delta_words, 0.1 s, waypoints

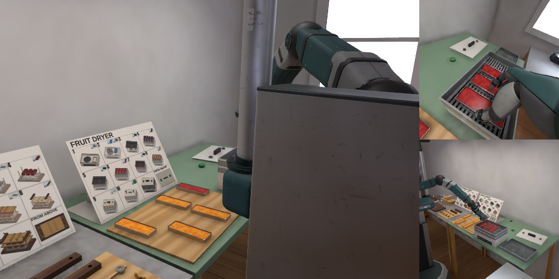R 153 375 1208, -40 92 2, 40 15 91, 39, tips 15 12 124, 14 88 125, 6 44 74. Base. Camera 548, 1 26 97, 100 -2 0

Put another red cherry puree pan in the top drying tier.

R left 1 up 24 tipaway 0 close 2t500500500i501494500m500500499 B500500500
